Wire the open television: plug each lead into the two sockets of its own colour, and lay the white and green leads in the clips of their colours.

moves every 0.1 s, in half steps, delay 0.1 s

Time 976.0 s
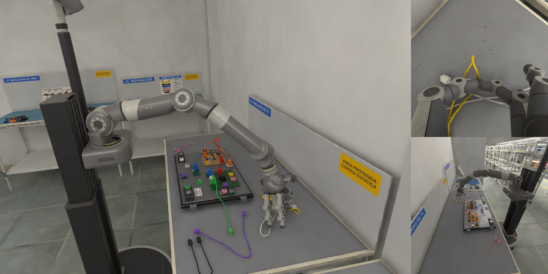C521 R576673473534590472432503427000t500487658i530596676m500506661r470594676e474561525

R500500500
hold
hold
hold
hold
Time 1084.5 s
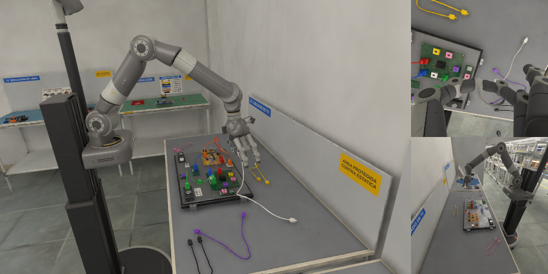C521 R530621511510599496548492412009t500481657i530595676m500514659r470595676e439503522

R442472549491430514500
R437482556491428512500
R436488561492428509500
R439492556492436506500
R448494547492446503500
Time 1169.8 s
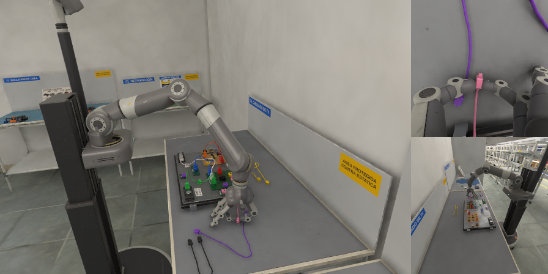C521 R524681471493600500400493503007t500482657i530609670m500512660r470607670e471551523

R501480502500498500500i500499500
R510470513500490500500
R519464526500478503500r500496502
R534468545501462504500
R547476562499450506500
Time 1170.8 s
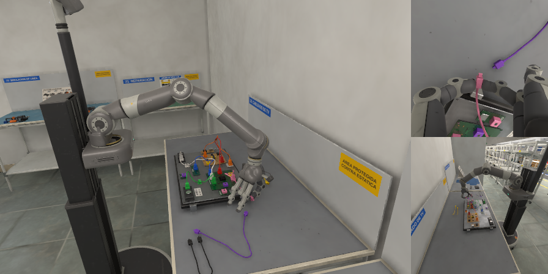C521 R542671496489599491425486436007t500482657i530602674m500512660r470597675e471552534

R533508547497462502500
R519512528500478500500
R508510511502490499500
R501508502
hold
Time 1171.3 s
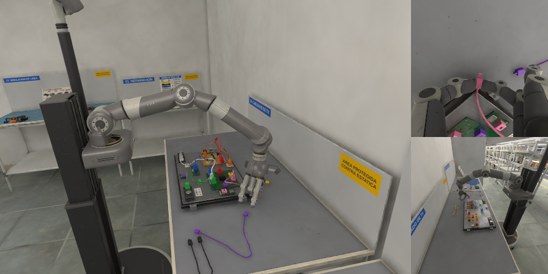C521 R549673505489599487444483419007t500482657i530601674m500512660r470595676e473558538

R500500500
hold
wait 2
R498514501501502504500
R497528502498502507500
R498528501489498496500
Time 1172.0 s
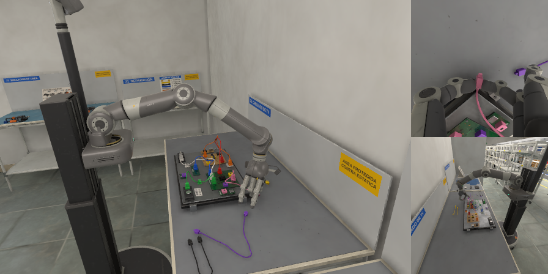C521 R549674506488598487444483419007t500482657i530601674m500512660r470595676e473560538

R500516503478494481500
R498508504471490472500
R496508505470490467500
R500504503471490465500
R500502503471488462500
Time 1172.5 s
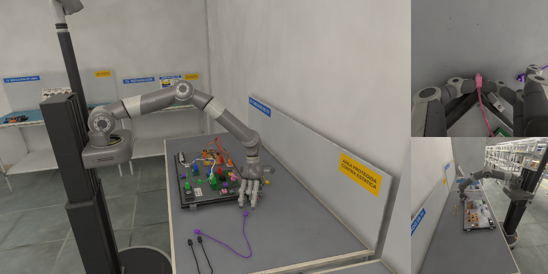C521 R549679505506595468445477420007t500482657i530601674m500512660r470595676e469556553

R497502502473488461500
R497504502474490462500
R497504502472490463500
R497502502472490463500
R500500503479490469500
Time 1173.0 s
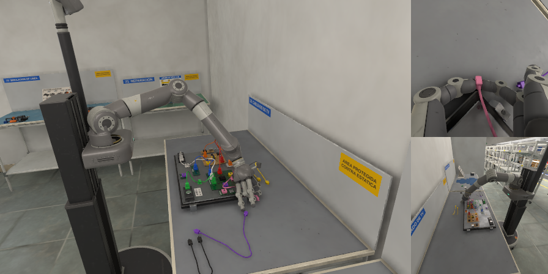C521 R549679505540576449445476420007t500482657i530601674m500512660r470595676e459561579

R501500502485492476500
R501500502489496486500
hold
hold
hold
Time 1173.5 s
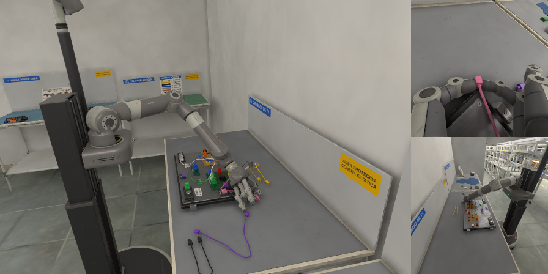C521 R550678505555561443445476420007t500482657i530601674m500512660r470595676e450576593

R500486500500500500500t500508497i500508495m500486493r500502499
R502470499501500502500t500515492i500509494m500476485r500506497
R498458497508500507500t500522486m500467474r500505498
R491450494514498512500t500523485i500505497m500466473r500501500
R488448491518498517500i500503498r500498501
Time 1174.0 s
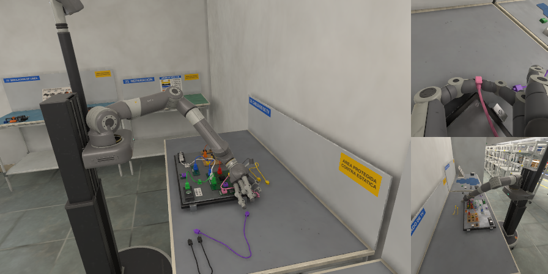C521 R550673505554564445446477419005t500483657i530605672m500511660r470599674e452567590

R485454494520496520500r500496502
R485458496523496523500
R484456495523496523500i500499500r500498501
R481454494524492525500
R469450496527486532500i500497502r500499500e489404366
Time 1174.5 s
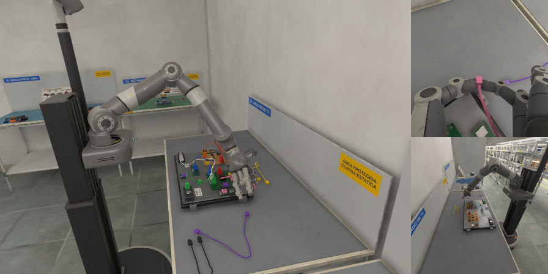C521 R545661504542581460452483414005t500483657i530608670m500512660r470596676e456534565

R462442496530480540500i500494503e481420369
R450440503528470544500e476436383
R436442508525460546500i500497501e475452404
R431454512519456546500i500496502
R432470514513458543500i500496502
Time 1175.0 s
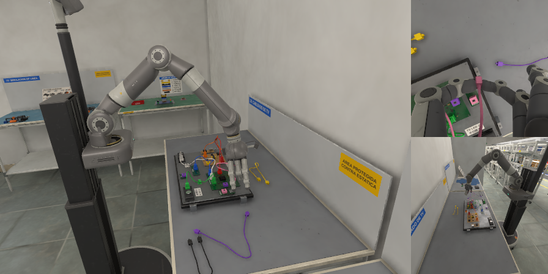C521 R532647505515598488479491403005t500483657i530601674m500512660r470595676e450514535

R441498515507464535500
R449522516501470527500
R456540515499476521500i500497501
R464550515496480515500
R473554511498486511500
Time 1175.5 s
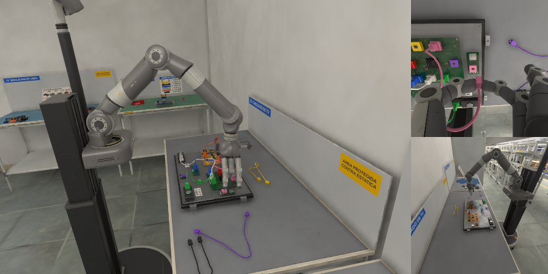C521 R516648509489599493513494401005t500483657i530597676m500512660r470595676e451515531

R483550508499492506500
R490544503500496503500
R494538502
R500528500
R500520500
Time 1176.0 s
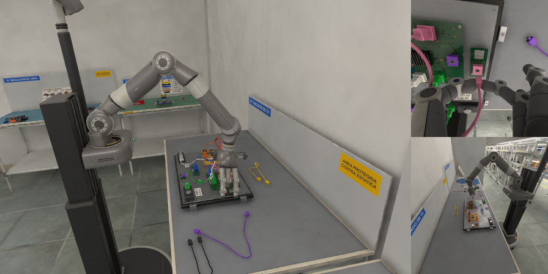C521 R512661511484598491521494403005t500483657i530595676m500512660r470595676e456521533

hold
R500502500
hold
hold
R501502502499498498500
R501506502500498497500
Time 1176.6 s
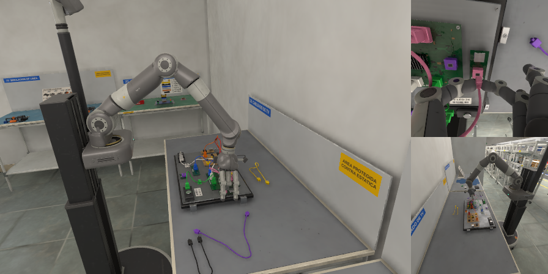C521 R512664510484598491521494402005t500483657i530595676m500512660r470595676e458523533

R501506502
R499506498
R497506500
R497506500
R498506501
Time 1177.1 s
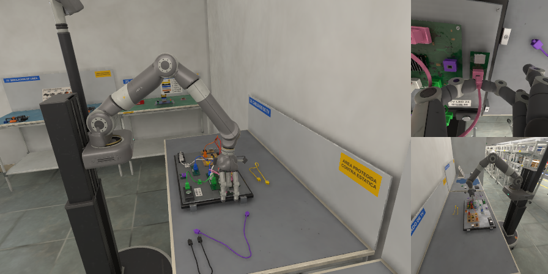C521 R512665511486599491522494403005t500483657i530595676m500512660r470595676e458523533

R499506498
R499506498
hold
hold
R497518500
R497528500
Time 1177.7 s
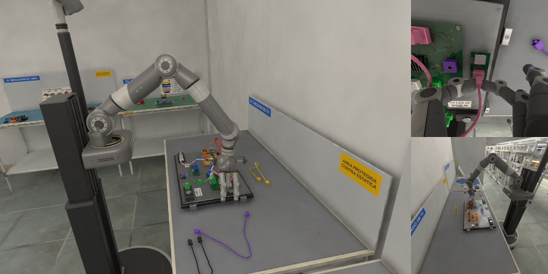C521 R512666511486599491522494403005t500483657i530595676m500512660r470595676e458524533

R497524500
hold
hold
hold
R499512498
R499506498
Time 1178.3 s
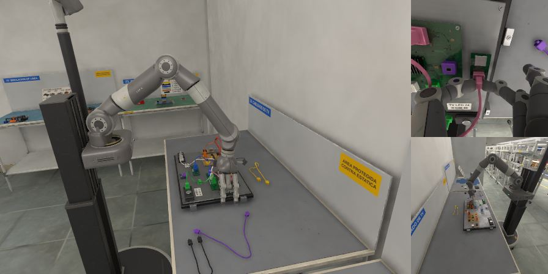C521 R512668511486599491522494403006t500483657i530595676m500512659r470595676e459525533

R499502498
R500498500499500498500
hold
R500498500
hold
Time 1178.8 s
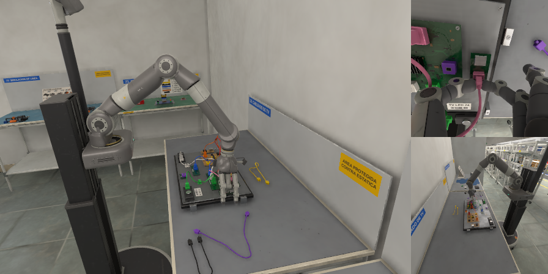C521 R512667511487599490522494403005t500483657i530595676m500512660r470595676e458524533

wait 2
Rm500466474
Rt500516490i500508496m500475482r500508496
Rt500502497i500517491m500494494r500517491
Rt500493500i500522487m500509500r500523487
Rt500491501i500519487m500512501r500517489
R500498500t500491502i500514489m500513501r500515489
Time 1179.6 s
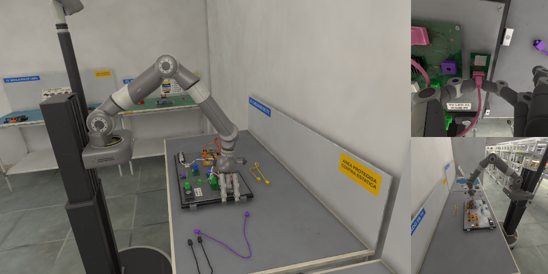C521 R512667511487599490522494403011t500480657i530613667m500515659r470614666e458524533

Rt500494501i500509492m500507501r500506495
Rt500498500m500502500r500509492
Rm500499500r500505496
Rt500501500r500503497
hold
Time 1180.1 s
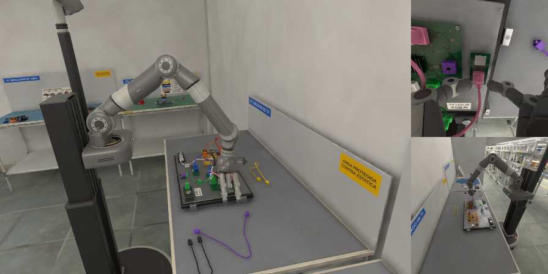C521 R512667511487599490522493403027t500474658i530624657m500524660r470623658e458524533

hold
R510488503
R521474504
R529460505500502500500
R529452505500508500500
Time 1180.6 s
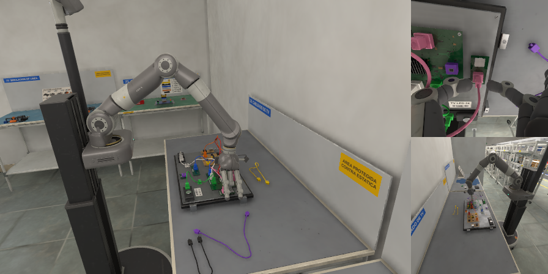C521 R515663511487599491522494403025t500475658i530624657m500523660r470624657e458523533

R526456501500524500500
R519466496502540499500
R512482493500554497500
R507492490499566496500
R504498489500570493500
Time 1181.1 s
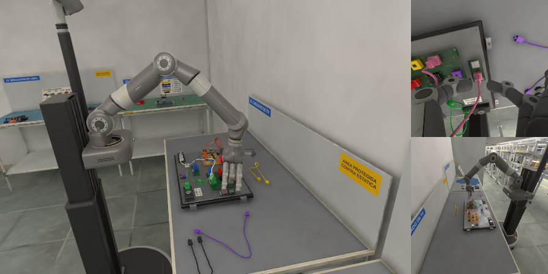C521 R520654511486599496486494401025t500475658i530624657m500523660r470625657e457522534

R504498489498572494500e499498498
R503496488499570496500e500500503
R503496488499570496500e500500510
R503498490496568495500e500500513
R502498493495562496500
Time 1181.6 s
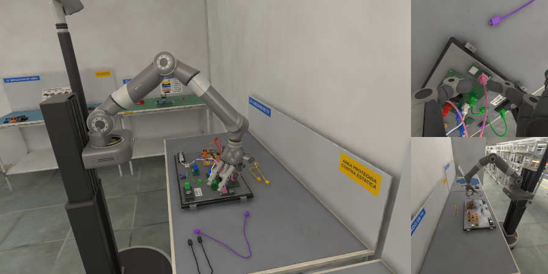C521 R521653508491600502426495433025t500475658i530624657m500523660r470625657e457522535

R501498494496546498500
R501498494497528500500
R500500497500514500500
hold
hold
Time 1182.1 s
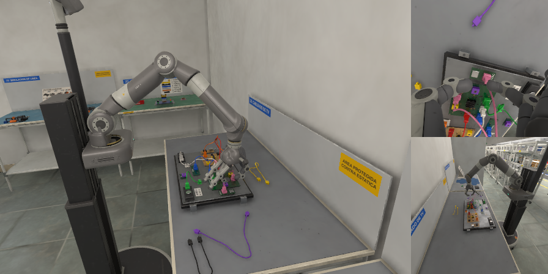C521 R522653507493600503408495461025t500475658i530624657m500523660r470625657e457523538

hold
R502462499499492498500
R503426498499482498500
R502414493500472500500
R505424486498462501500
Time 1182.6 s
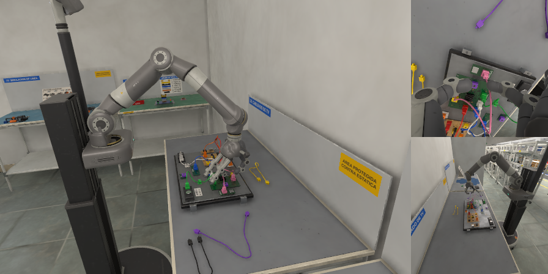C521 R522643506494600502413495452025t500475658i530624657m500523660r470625657e454518538

R511446479498450501500
R513470475500440500500
R515488471500434500500
R516498468500430500500
R516502468499428498500
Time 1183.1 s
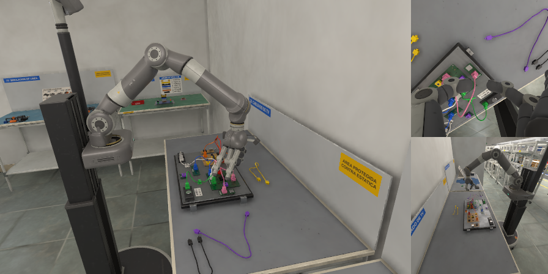C521 R525632499494600497450495413025t500475658i530624657m500523660r470625657e450513533

R515500466500428497500
R515498466500428497500
R516498465500428497500
R516500468500428497500
R515502466500428497500
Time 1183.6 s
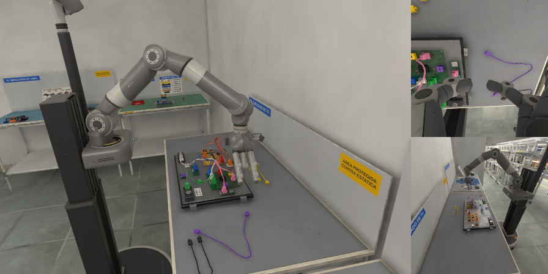C521 R530632490499600495519495402025t500475658i530624657m500523660r470625657e450514523

R515500466502428499500
R515502466502430499500
R513518470500434497500
R512538476500442497500
R508566484502452499500
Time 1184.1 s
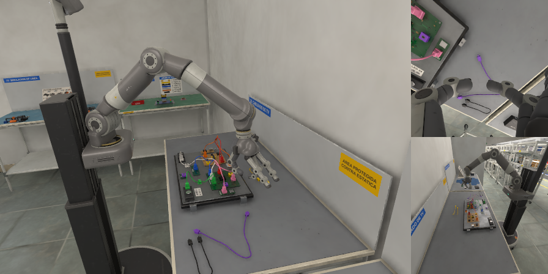C521 R534635481503600496576495435025t500475658i530624657m500523660r470625657e450515512

R504592489502464499500e524544462
R502612493499472498500e529554465
R502618496499476498500e534562472
R500608500502482499500e530560477
R499588498500486497500
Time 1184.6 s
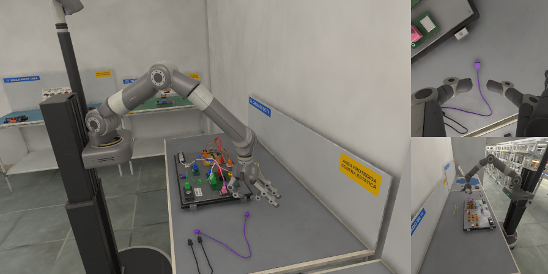C521 R535663479504600498592496462025t500475658i530624657m500523660r470625657e458529502

R499558498500492497500
R498532501
R498514501
hold
hold
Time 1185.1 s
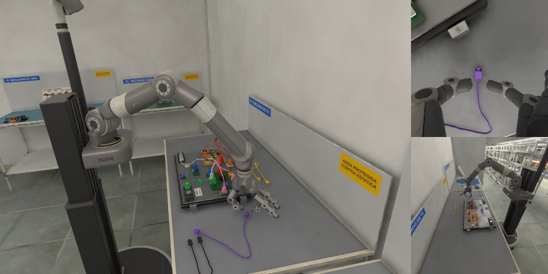C521 R535675479505600499594495466025t500475658i530624657m500523660r470625657e462538499

hold
hold
R500512500
R501524502
R501530502
R500528500
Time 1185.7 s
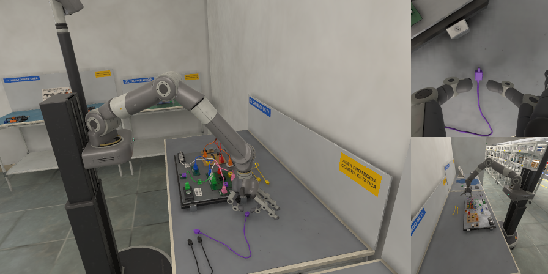C521 R535677479505600499594495466025t500475658i530624657m500523660r470625657e463540499

R498524501
R498520501
R500510500
hold
hold
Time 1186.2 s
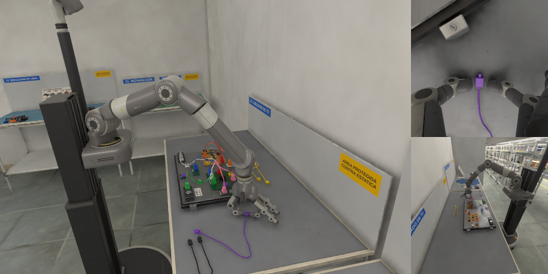C521 R535682479505600499594495466025t500475657i530624657m500523660r470625657e464543499

Rt500503501m500495500
hold
Rm500495500
Rt500503501m500495500
Rm500495500
Rt500502501m500495500
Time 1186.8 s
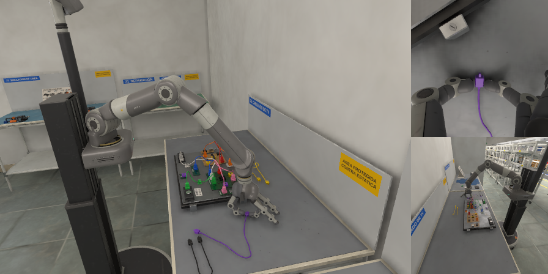C521 R535682479505600499594495466017t500478657i530624657m500518660r470625657e464543499

Rt500498501m500499500
Rt500501500i500499502m500497498r500498502
Rt500502499i500496504m500494496r500493506
R500506500t500504498i500493506m500491495
Rt500504499i500493506m500492496r500492506
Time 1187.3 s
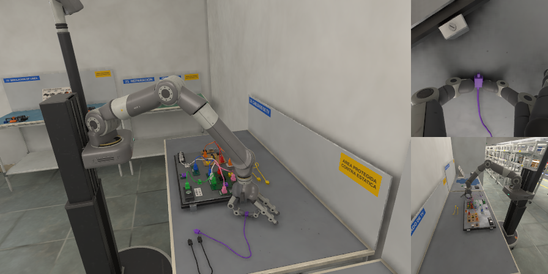C521 R535682479505600499594495466012t500479656i530623659m500514659r470621660e464543499

Rt500505499i500492506m500492496r500492506
Ri500492506r500492506
Ri500492506r500492505
Ri500492505m500492496r500492505
R498498501i500492505r500492505
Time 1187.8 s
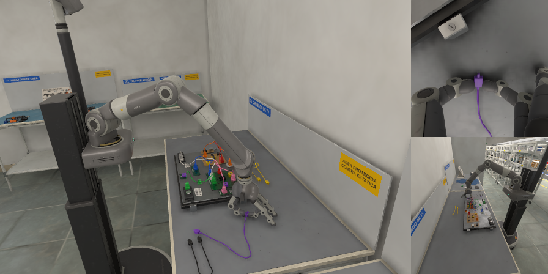C521 R535682479506600499594494466011t500480656i530612667m500514659r470612667e464543499

R498488501i500492505r500492505
R498470501500502503500i500492505r500492505
R500446500500504503500i500492505r500492505
R501422502500508500500i500494503r500492504
R501404502500510500500
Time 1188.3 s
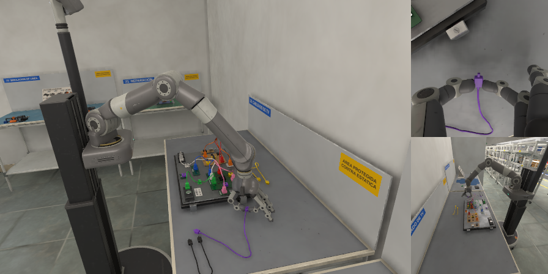C521 R535673479505600498593494464011t500480656i530601674m500514659r470601674e462539500

R501394502500514500500
R502388503500518500500i500497501r500497501
R504396509500526500500
R508416514500534500500
R513444523497544500500i500498501
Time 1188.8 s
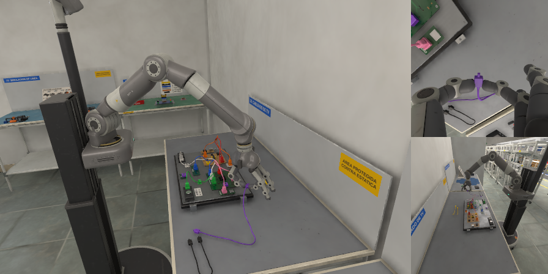C521 R536645481506600497584493447011t500480656i530596676m500514659r470595676e454522506

R516470531497554500500
R519486538497562500500
R522496539496566498500
R523500540494566499500
R520502540494568499500
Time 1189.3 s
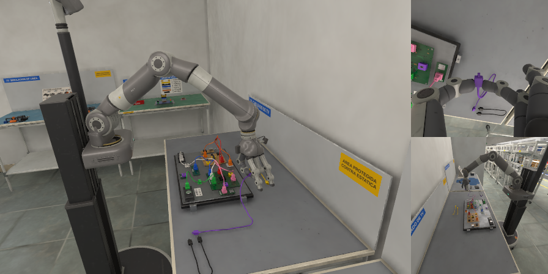C521 R541638490504600491542490410011t500480656i530595676m500514659r470595676e455520519

R520500540494568499500
R521500541494568499500
R522506539496566501500
R519516536496562501500
R516536528496554501500
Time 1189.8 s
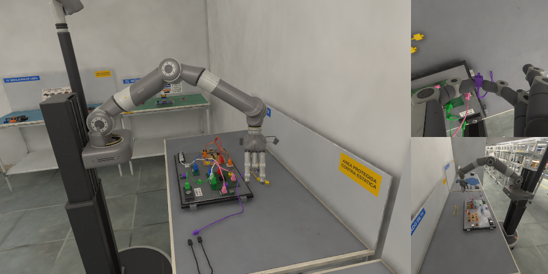C521 R547639501496599486479486403011t500480656i530595676m500514659r470595676e462529533

R511560522498542501500
R508582514498532501500
R505600506499524498500e526564498
R501602504499516498500e522562493
R500588503500510500500
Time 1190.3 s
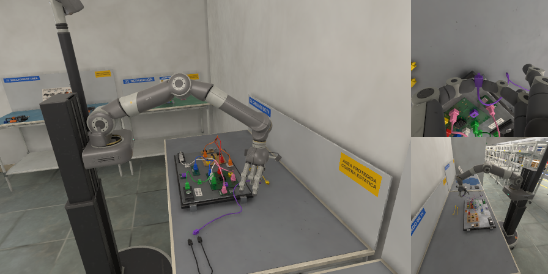C521 R549660505490599486448483416011t500480656i530595676m500514659r470595676e469546537

R500566500500506500500
R500540500500504497500
R500518500
hold
hold
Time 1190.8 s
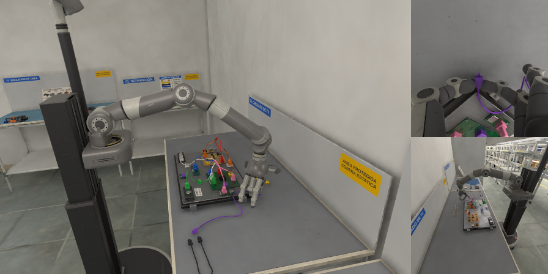C521 R549673505490599487444483419011t500480656i530595676m500514659r470595676e472557536

R500500500
hold
hold
hold
R500510500504502509500t500505498m500492497
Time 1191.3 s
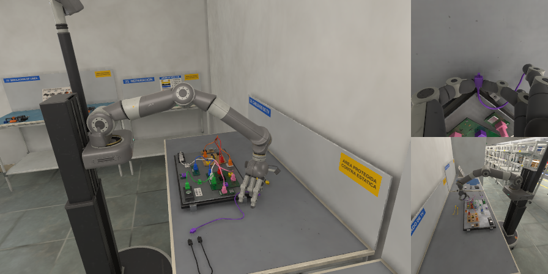C521 R549673505490599487444483419011t500480656i530595676m500514659r470595676e472557536

R498522501508502517500
R498528501495500504500
R498520501480496483500
R496510508471492472500
R496506505469490466500m500490495
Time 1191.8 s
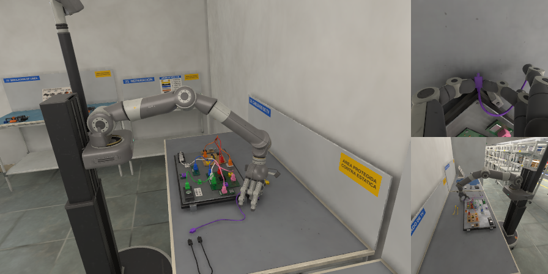C521 R549678505492598480444479420011t500480656i530595676m500514660r470595676e473561538

R500506503469488463500
R498504504471488462500
R496502505471488462500
R498502504471490462500
R500502503471490459500
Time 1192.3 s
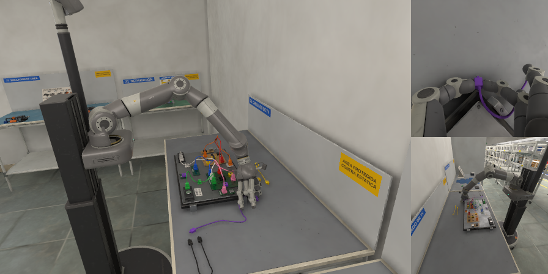C521 R549679505527586456445476420011t500480656i530595676m500514660r470595676e465553563

R500500503473488461500
R500498503477490467500
R501500502483492475500
R501500502489496486500
hold
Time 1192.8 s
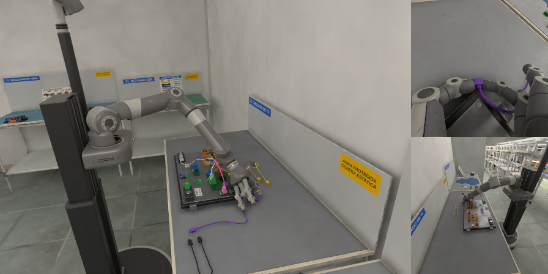C521 R550679505552565444445476420011t500480656i530595676m500514660r470596676e453571589

hold
hold
hold
R501486502502498499500
R502472499503498500500t500511495i500505498m500481489r500503499
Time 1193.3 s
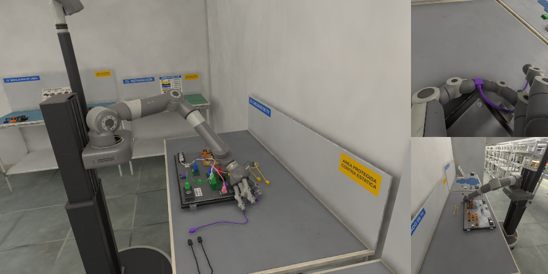C521 R550678505553564444445475420011t500480656i530595676m500514660r470596676e452574591

R501458494506494505500t500518491i500506497m500471480r500505498
R498452491511488512500t500522487i500503498m500466474r500502499
R497454490516486515500i500499500m500466474r500499500
R494462489519484518500t500522486i500497501r500497501
R495466494519480521500i500497501r500497501
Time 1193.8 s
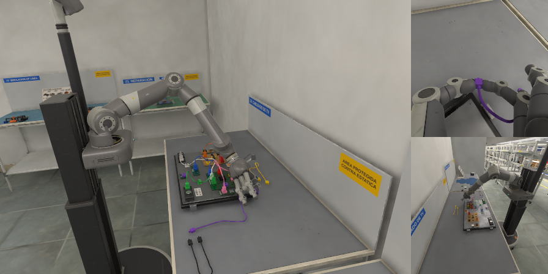C521 R549668504552573455455479413009t500481657i530598675m500514659r470597675e456551578

R495466494519480521500i500497501
R495466494516478521500
R495466494514476522500
R495468494515474524500
R494470492514472525500e487462370
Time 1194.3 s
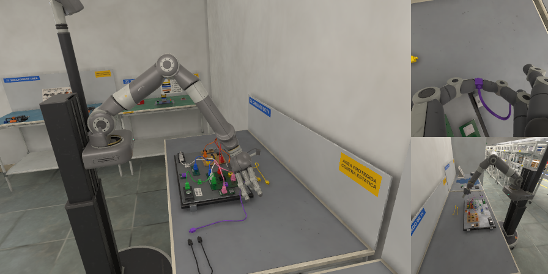C521 R547660503543587476477485404009t500481657i530595676m500514660r470595676e458525543

R492472496511462524500e485476384
R490474503509452526500
R487476502505444524500
R486478505503438520500
R484482509500434520500
